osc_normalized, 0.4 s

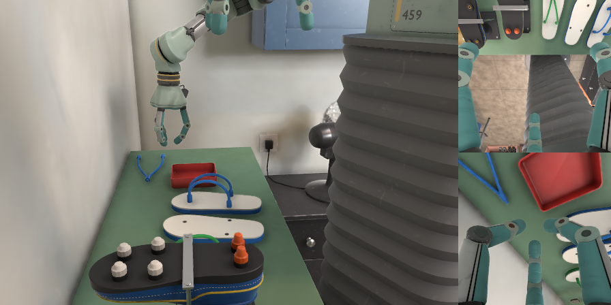R 332 -561 920, 7 1 -100, -6 100 1, 28, tips 0 -22 147, 19 11 146, -19 11 147. L 446 -81 1242, 0 0 -100, 0 -100 0, 142, tips 0 82 147, 71 -41 147, -71 -41 147. Base. Camera 774 336 1257, -55 -76 -36, -81 59 0

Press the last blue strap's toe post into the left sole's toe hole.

[0.115, -0.193, -0.179, -0.034, 0.057, 0.735, 0.60, 0.000, 0.000, 0.000, 0.000, 0.000, 0.000, 0.000, 0.000, 0.000, 0.000, 0.000, 0.000, 0.000, 0.000, 0.000, -1.00, 0.000, 0.000, 0.000, 0.000, 0.000, 0.000, 0.000, 0.000, 0.000, 0.000, 0.000, 0.000]
